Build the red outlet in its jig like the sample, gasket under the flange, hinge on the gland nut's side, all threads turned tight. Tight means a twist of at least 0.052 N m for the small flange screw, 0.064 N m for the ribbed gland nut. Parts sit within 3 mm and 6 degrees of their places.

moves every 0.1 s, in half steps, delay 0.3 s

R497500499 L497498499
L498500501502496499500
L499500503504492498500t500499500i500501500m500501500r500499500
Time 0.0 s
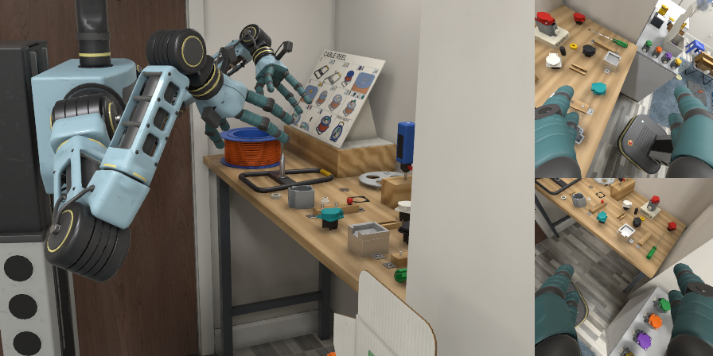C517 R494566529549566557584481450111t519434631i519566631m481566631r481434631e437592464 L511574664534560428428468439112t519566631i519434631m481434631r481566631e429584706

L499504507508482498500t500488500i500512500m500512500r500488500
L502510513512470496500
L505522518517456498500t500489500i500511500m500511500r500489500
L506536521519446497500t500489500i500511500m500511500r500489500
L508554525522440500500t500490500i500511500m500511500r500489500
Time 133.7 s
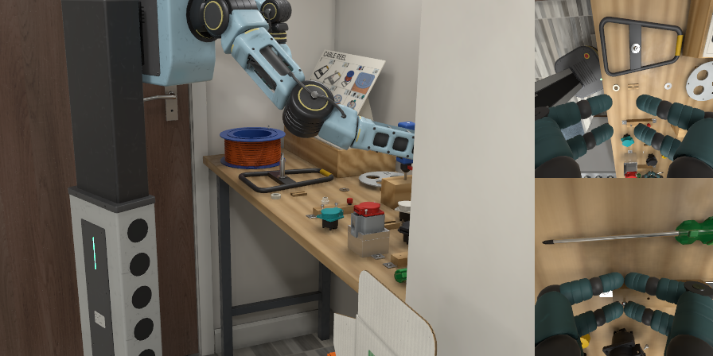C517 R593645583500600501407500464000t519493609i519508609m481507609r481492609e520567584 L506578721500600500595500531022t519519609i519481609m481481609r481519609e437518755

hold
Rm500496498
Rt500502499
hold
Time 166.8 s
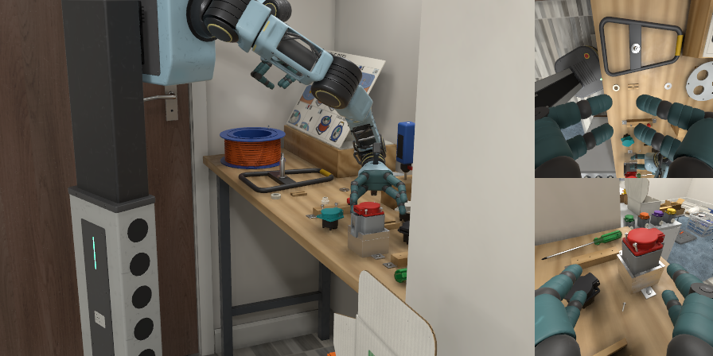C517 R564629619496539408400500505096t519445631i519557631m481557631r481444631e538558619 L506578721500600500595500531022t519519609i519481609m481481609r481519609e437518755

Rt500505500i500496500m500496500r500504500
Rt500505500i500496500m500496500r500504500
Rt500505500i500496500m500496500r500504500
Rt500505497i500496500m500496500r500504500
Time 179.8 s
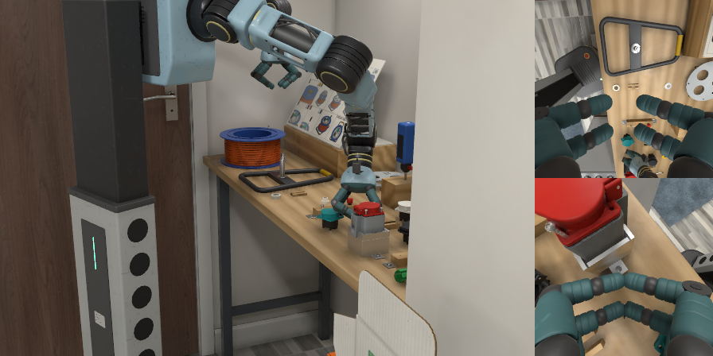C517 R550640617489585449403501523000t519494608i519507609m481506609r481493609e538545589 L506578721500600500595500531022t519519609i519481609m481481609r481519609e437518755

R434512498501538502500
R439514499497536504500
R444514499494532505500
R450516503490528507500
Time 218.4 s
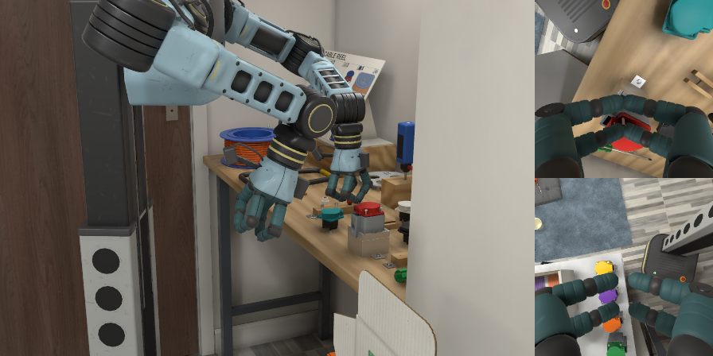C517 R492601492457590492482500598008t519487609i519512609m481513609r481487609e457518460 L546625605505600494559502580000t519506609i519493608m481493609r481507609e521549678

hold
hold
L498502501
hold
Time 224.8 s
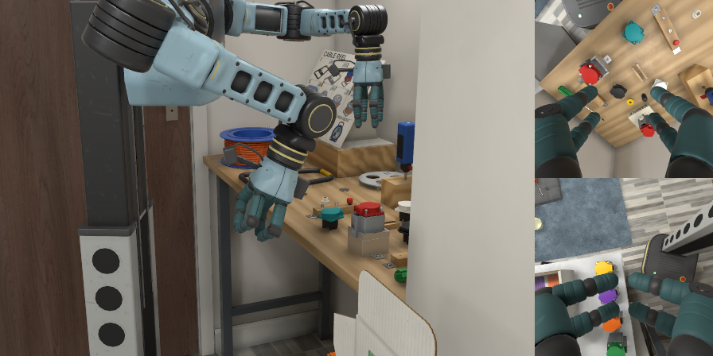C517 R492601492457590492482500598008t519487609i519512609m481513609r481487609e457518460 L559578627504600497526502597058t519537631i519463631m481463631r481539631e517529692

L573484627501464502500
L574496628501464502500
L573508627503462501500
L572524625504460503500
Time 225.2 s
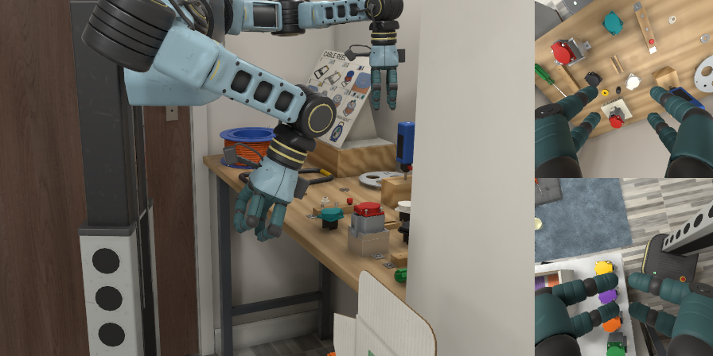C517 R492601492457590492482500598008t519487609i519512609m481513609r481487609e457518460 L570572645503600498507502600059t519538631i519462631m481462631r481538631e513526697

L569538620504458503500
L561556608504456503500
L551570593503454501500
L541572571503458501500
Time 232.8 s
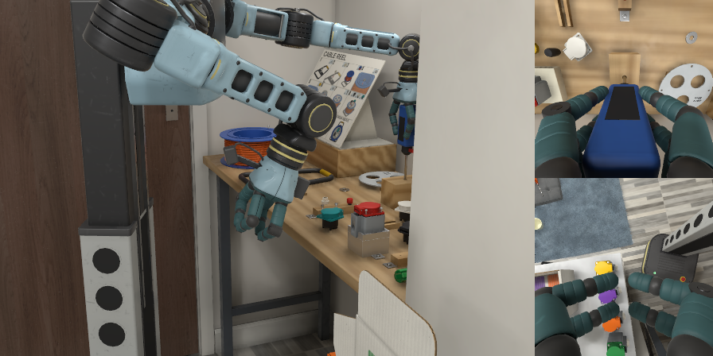C517 R492601493457590492482500598008t519487609i519512609m481513609r481487609e457518460 L592597681500600500464500593033t519524630i519475631m481474631r481526631e517533692

L444464385500528500500
L439476371498530501500
L437482366498530501500
L436486364498530501500
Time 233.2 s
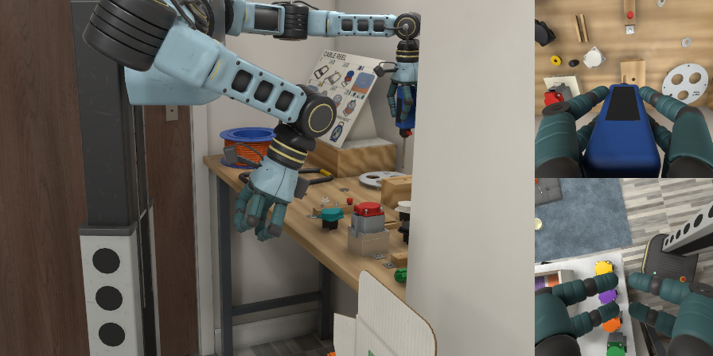C517 R492601493457590492482500598008t519487609i519512609m481513609r481487609e457518460 L587585671501600501472500596033t519524630i519475631m481474631r481526631e515529695

L436488364498530501500
L433490363498530501500
L433492363498530501500e534504460
L433492363498530501500e537504454
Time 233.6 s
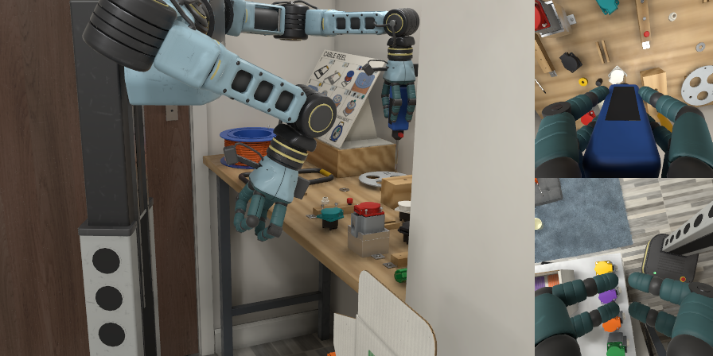C517 R492601493457590492482500598008t519487609i519512609m481513609r481487609e457518460 L580583653501600500486500599033t519524630i519475631m481474631r481526631e515529695

L434494365498530501500e542502445
L435494367501530502500e544502437
L438496372500530500500
L442500381500528500500
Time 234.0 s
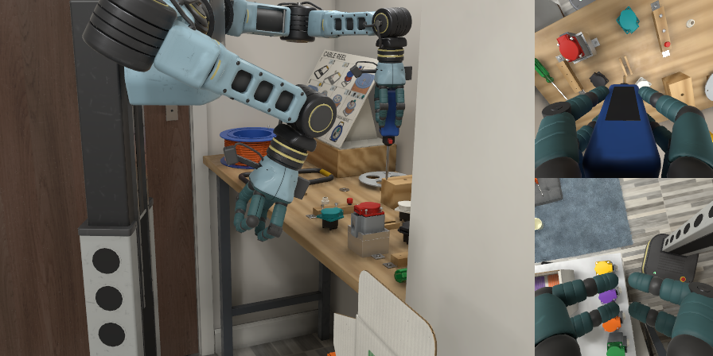C517 R492601492457590492482500598008t519487609i519512609m481513609r481487609e457518460 L569581630501600500503500600033t519524630i519475630m481474631r481526631e519530690

L453508403498524501500
L463514427498518501500
L476516456498512501500
L486514478
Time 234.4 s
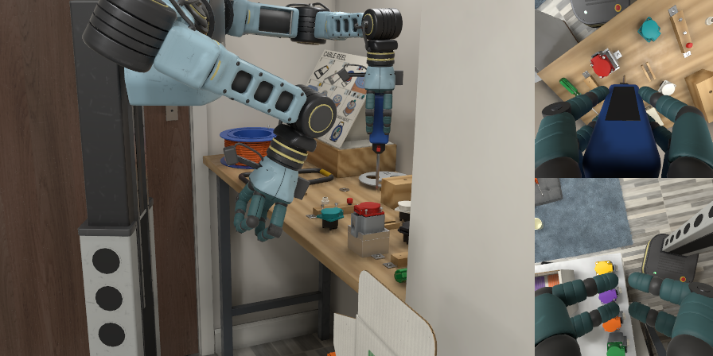C517 R492601492457590492482500598008t519487609i519512609m481513609r481487609e457518460 L561581610501600501519499598033t519524630i519475630m481474631r481526631e526530680

hold
hold
hold
L496498502
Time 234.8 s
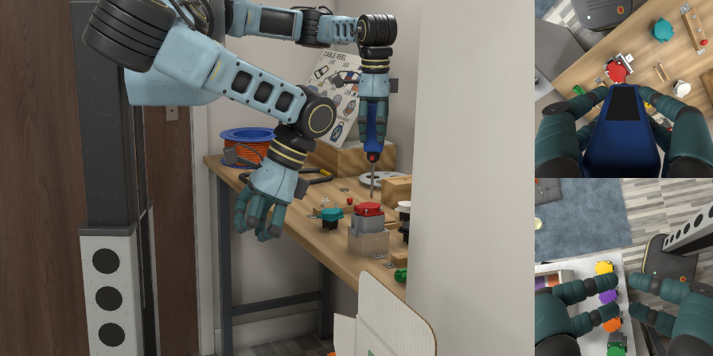C517 R492601492457590492482500598008t519487609i519512609m481513609r481487609e457518460 L557584603500600500525500597033t519524630i519475630m481474631r481526631e529532674

hold
hold
hold
hold
L498498505
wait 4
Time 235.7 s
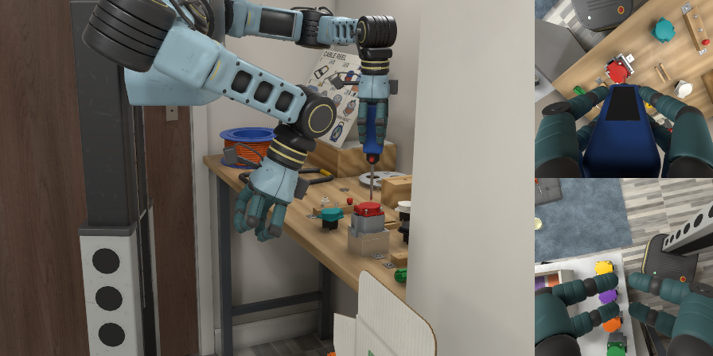C517 R492601492457590492482500598008t519487609i519512609m481513609r481487609e457518460 L557584602500600500525500597033t519524630i519475630m481474631r481526631e529532674

L501498506
L505496511497500499500
L510498515
L513498518
L510502515497500499500
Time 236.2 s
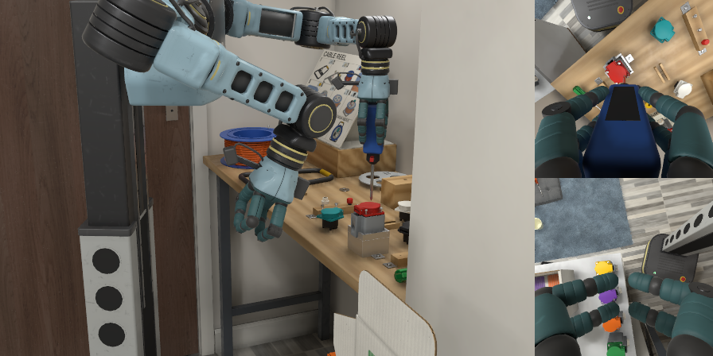C517 R492601492457590492482500598008t519487609i519512609m481513609r481487609e457518460 L557585603500600500525500597033t519524630i519475630m481474631r481526631e529532674

L507506510
hold
hold
hold
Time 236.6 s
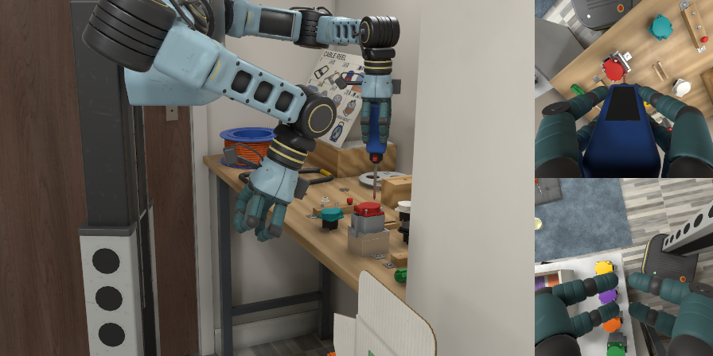C517 R492601492457590492482500598008t519487609i519512609m481513609r481487609e457518460 L559585605500600499525501597033t519524630i519475630m481474631r481526631e528532676

L496498502
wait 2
L496498502
L496500502
hold
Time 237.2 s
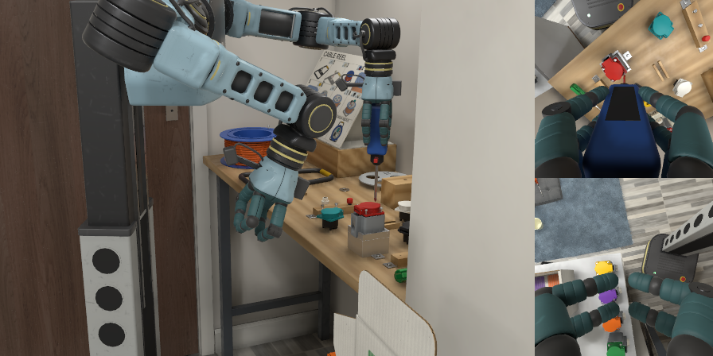C517 R492601492457590492482500598008t519487609i519512609m481513609r481487609e457518460 L560586605500600498525501597033t519524630i519475630m481474631r481526631e528533676

L496502502t500477492i501537481m501539479r501461481
hold
hold
L498500501
L498502501
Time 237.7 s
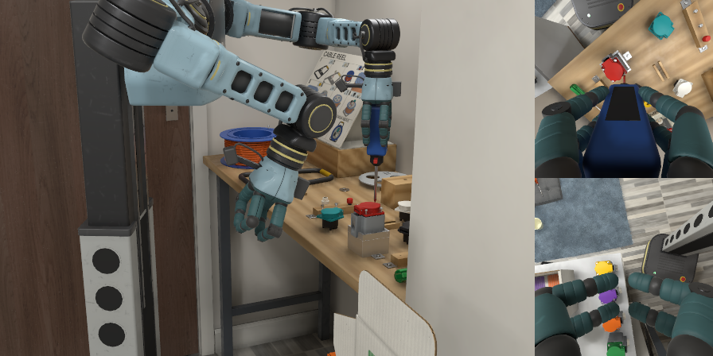C517 R492601492457590492482500598008t519487609i519512609m481513609r481487609e457518460 L559586605500600498525501597033t519524630i519475630m481474631r481526631e528533676

hold
L497502504
L496498502
hold
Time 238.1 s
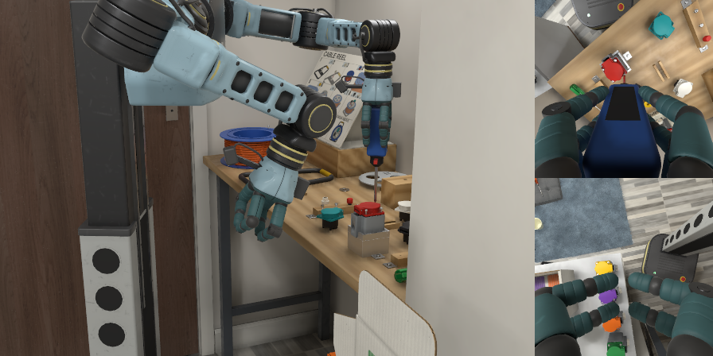C517 R492601492457590492482500598008t519487609i519512609m481513609r481487609e457518460 L559587605501600498525501597032t519524630i519475630m481475631r481526631e528533676

L498496501
hold
hold
hold
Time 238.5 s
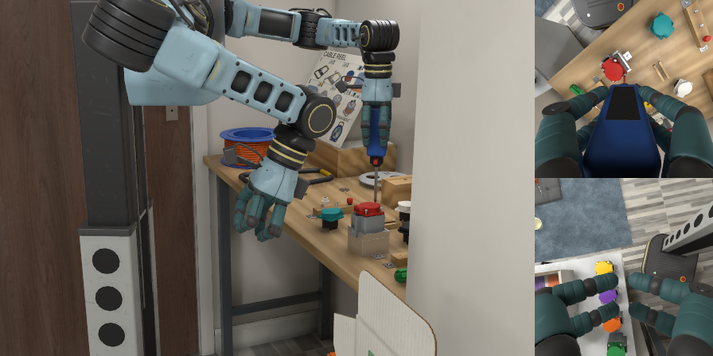C517 R492601492457590492482500598008t519487609i519512609m481513609r481487609e457518460 L559587605501600499525501597032t519524630i519475630m481475631r481526631e528533676

L497498504
hold
L496498504
L495498503
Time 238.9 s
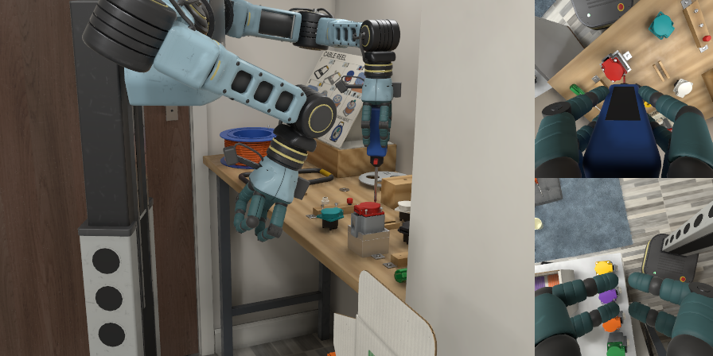C517 R492601492457590492482500598008t519487609i519512609m481513609r481487609e457518460 L559587605500600499525501597032t519524630i519475630m481475631r481526631e528533676

L495496503t499478492i501537481m501539479r501461480
L495496503i501537481m501539479r501461480
L495496503i501537481m501539479r501461480
L495496503i501537481m501539479r501461480
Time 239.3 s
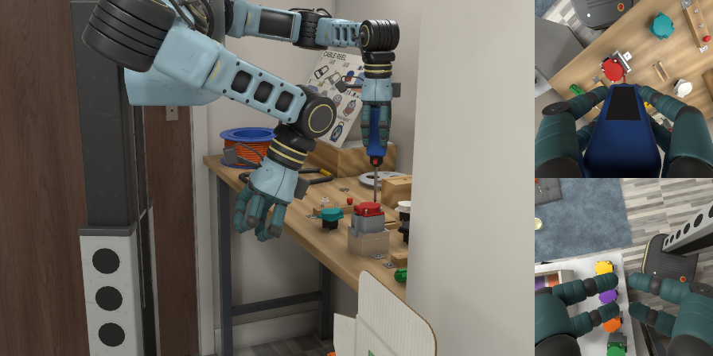C517 R492601492457590492482500598008t519487609i519512609m481513609r481487609e457518460 L559587605501600498525501597032t519524630i519475630m481475631r481526631e528533676

L495496503i501537481m501539479r501461480
L493496504i501537481m501539479r501461480
Li501537481m501539479r501461480
Li501537481m501539479r501461481
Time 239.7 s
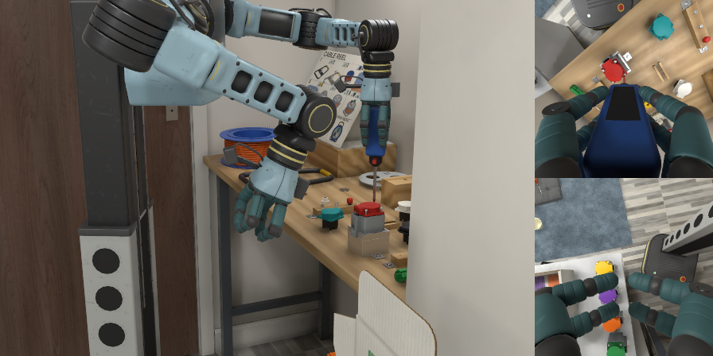C517 R492601492457590492482500598008t519487609i519512609m481513609r481487609e457518460 L559587605500600498525501597033t519524630i519475630m481475631r481526631e527533676

L495498503i501537481m501539479r501461480
Li501537481m501539479r501461480
Li501537481m501539479r501461480
L496498502i501537481m501539479r501461481
Li501537481m501539479r501461481
Li502537481m501539479r502461481
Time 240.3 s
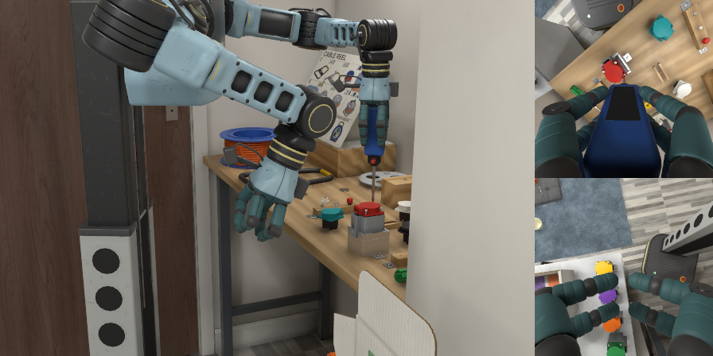C517 R492601492457590492482500598008t519487609i519512609m481513609r481487609e457518460 L558586605501600498525501597033t519524630i519475630m481475631r481526631e527533677

Li502537481m501539479r502461481
Li502537481m502539479r502461481
Li502537481m502539479r502461481
Li502537481m502539479r502461481
Li502537481m502539479r502461481
Lt499478493i502537481m502539479r502461481
Li502537481m502539479r502461481
L496502502i502537481m502539479r502461481
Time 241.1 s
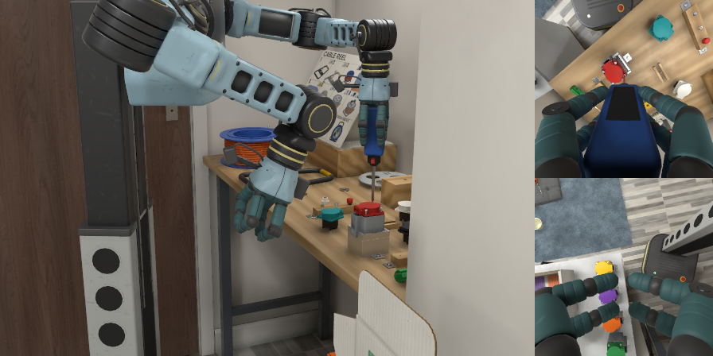C517 R492601492457590492482500598008t519487609i519512609m481513609r481487609e457518460 L558586605501600498525501597033t519524630i519475630m481475631r481526631e527533677

L496506502i502537481m502539479r502461480
Li502537481m502539479r502461480
Li502537481m502539479r502461481
L499506503i502537481m502539479r502461481
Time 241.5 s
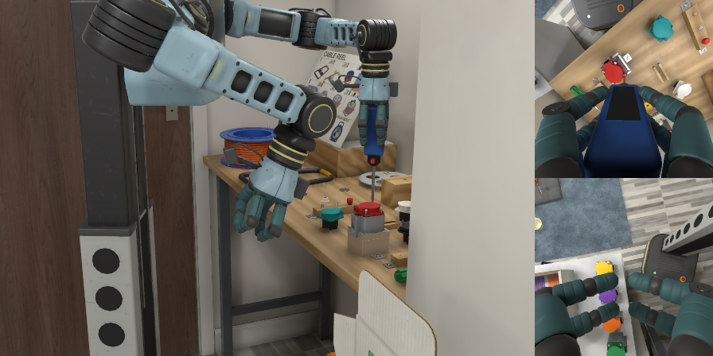C517 R492601492457590492482500598008t519487609i519512609m481513609r481487609e457518460 L558586605501600499525501597033t519524630i519476630m481475631r481526631e527533677

Li502537481m502539479r502461481
L499506503i502537481m502539479r502461481
Li502537481m502539479r502461481
Li502537481m502539479r502461481
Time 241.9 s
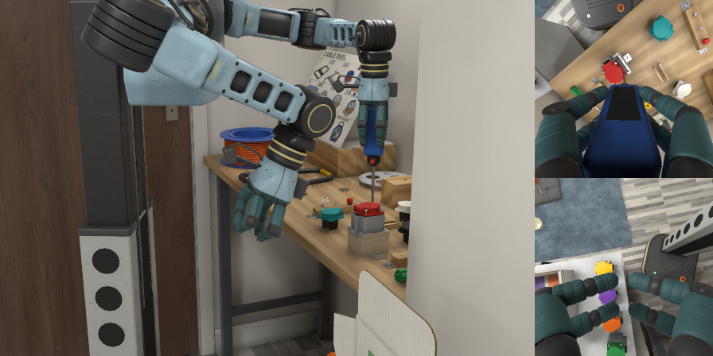C517 R491601492457590492482500598008t519487609i519512609m481513609r481487609e457518460 L558587605501600499525501597033t519524630i519476630m481475631r481526631e527533677

L496506502i502537481m502539479r502461481
Li502537481m502539479r502461481
Li502537481m502539479r502461481
Li502537481m502539479r502461481
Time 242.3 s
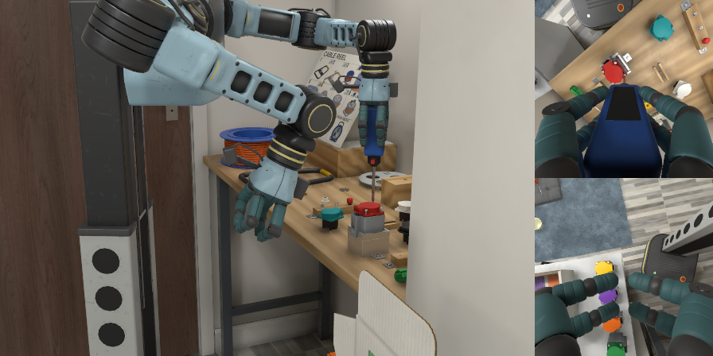C517 R492601492457590492482500598008t519487609i519512609m481513609r481487609e457518460 L558587605501600499525501597033t519524630i519476630m481475631r481526631e527533677

Li502537481m502539479r502461481
Li502537481m502539479r502461481
Li502537481m502539479r502461481
Li502537481m502539479r502461481
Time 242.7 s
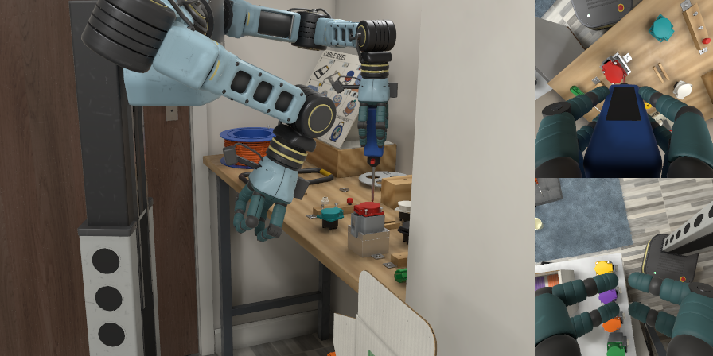C517 R492601492457590492482500598008t519487609i519512609m481513609r481487609e457518460 L558587605501600499525501597033t519524630i519476630m481475631r481526631e527534677

Li502537481m502539479r502461481
L499506503i502537481m502539479r502461481
Li502537481m502539479r502461481
Li502537481m502539479r502461481
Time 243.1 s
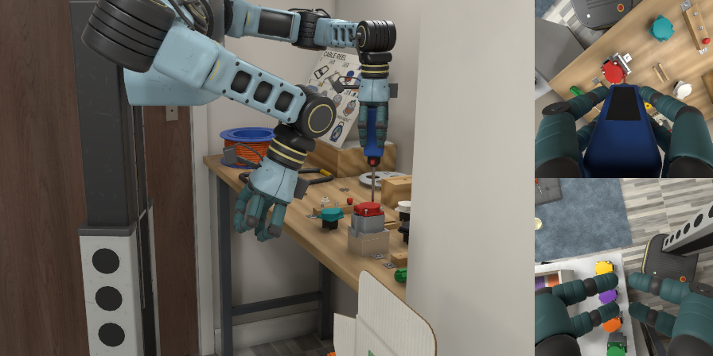C517 R492601492457590492482500598008t519487609i519512609m481513609r481487609e457518460 L558587605501600499525501597033t519524630i519476630m481475631r481526631e527534677

Li502537481m502539479r502461481
Li502537481m502539479r502461481
L498506501i502537481m502539479r502461481
Li502537481m502539479r502461481
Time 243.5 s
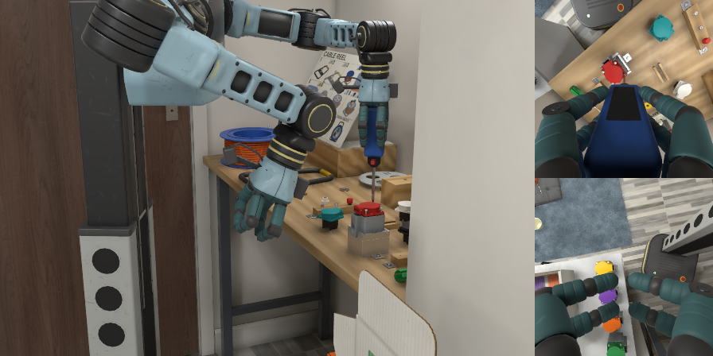C517 R492601492457590492482500598008t519487609i519512609m481513609r481487609e457518460 L558587605501600499525501597033t519524630i519476630m481475631r481526631e527534677

Li502537481m502539478r502461480
L496506502i502537481m502539478r502461480
Li502537481m502539478r502461480
L497506504i502537481m502539479r502461481
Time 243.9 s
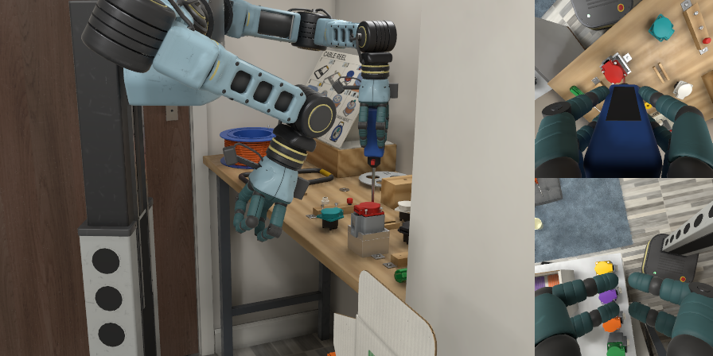C517 R492601492457590492482500598008t519487609i519512609m481513609r481487609e457518460 L558587605501600499525501597033t519524630i519476630m481475631r481526631e527534677

Li502537481m502539479r502461481
Li502537481m502539479r502461480
L499506503i502537481m502539479r502461480
Li502537481m502539479r502461480
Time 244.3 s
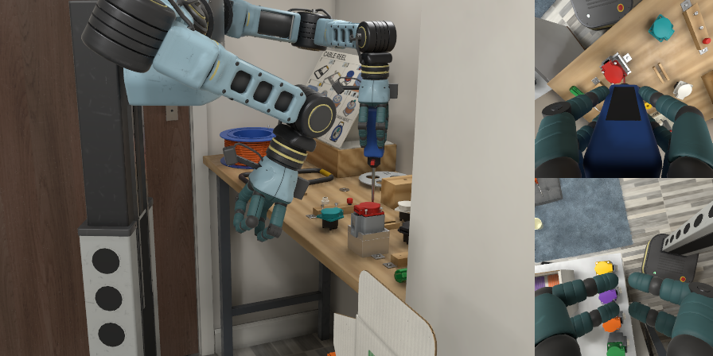C517 R492601492457590492482500598008t519487609i519512609m481513609r481487609e457518460 L558587605501600499525501597033t519524630i519476630m481475631r481526631e527534676

L501506502i502537481m502539479r502461480
Li502537481m502539479r502461480
L498506501i502537481m502539478r502461480
Li502536482m502539479r502461481
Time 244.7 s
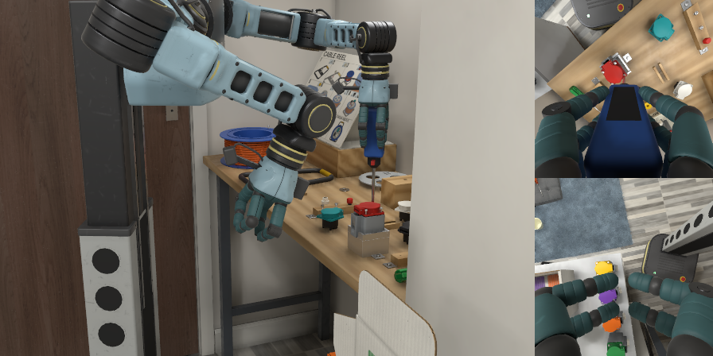C517 R492601492457590492482500598008t519487609i519512609m481513609r481487609e457518460 L558588605501600499525501597033t519524630i519476630m481475631r481526631e527534677

L497506499i502536482m502539479r502461481
L496506496503500501500i502537481m502539478r502461480
L495506494504500500500i502537481m502539478r502461480
L490506498501500497500i502537481m502539478r502461480
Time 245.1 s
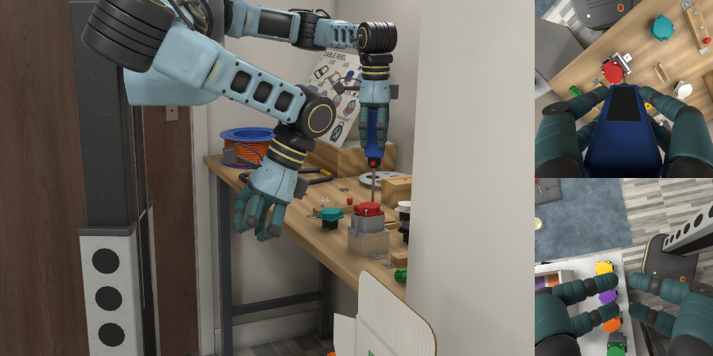C517 R492601492457590492482500598008t519487609i519512609m481513609r481487609e457518460 L558588605501600499525501597033t519524630i519476630m481475631r481526631e527534676

L489506505496500496500i502536481m502539479r502461480
L497506513491500500500i502536481m502539479r502461480
L506506512491500505500i502536481m502539479r502461480
L512506505497500508500i502536482m502539479r502461481
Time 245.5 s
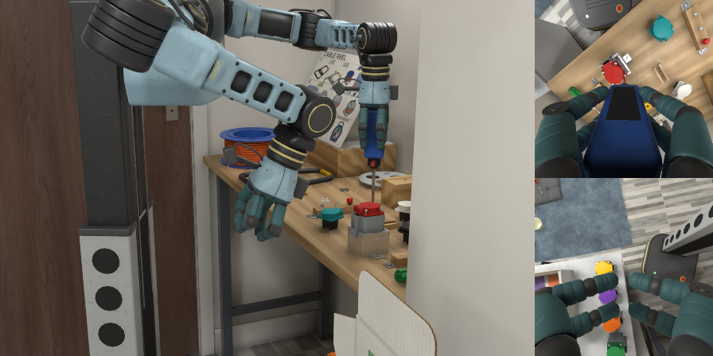C517 R492601492457590492482500598008t519487609i519512609m481513609r481487609e457518460 L558588605501600500525500597033t519524630i519476630m481475630r481526631e528534675

L509506495505500506500i502536482m502539479r502461481
L498508492506500499500i502536482m502539479r502461481
L489508496504500494500i502536482m502539479r502461481
L486506507496500493500i502536482m502539479r502461481
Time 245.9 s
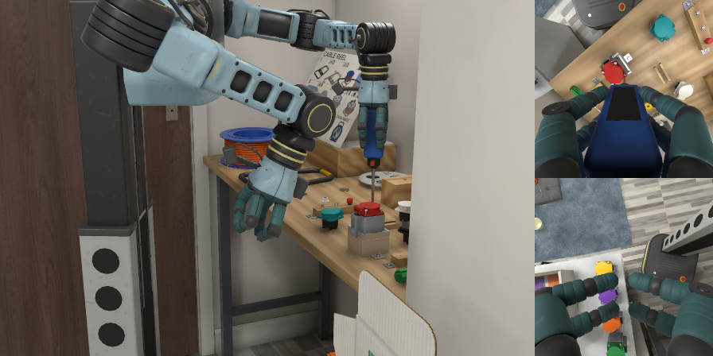C517 R491601492457590492482500598008t519487609i519512609m481513609r481487609e457518460 L558588606501600497525503597033t519524630i519476630m481475630r481526631e527534677

L492506515492500497500i502536482m502539479r502461481
L502506513493500504500i502536482m502539479r502461481
L509506504498500510500i502536482m502539479r502461481
L504506491505500506500i502536481m502539479r502461480
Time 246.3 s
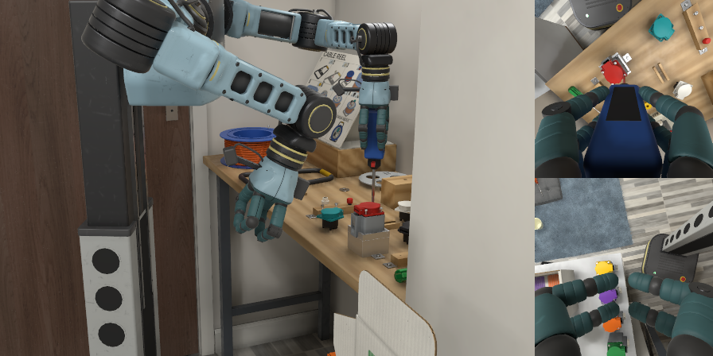C517 R492601492457590492482500598008t519487609i519512609m481513609r481487609e457518460 L558588605501600500525500597033t519524630i519476630m481475630r481526631e527534676

L495506487508500498500i502536481m502539479r502461480
L488506495503502492500i502536482m502539479r502461481
L488506506496502493500i502536482m502539479r502461481
L496506515493500499500i502536482m502539479r502461481
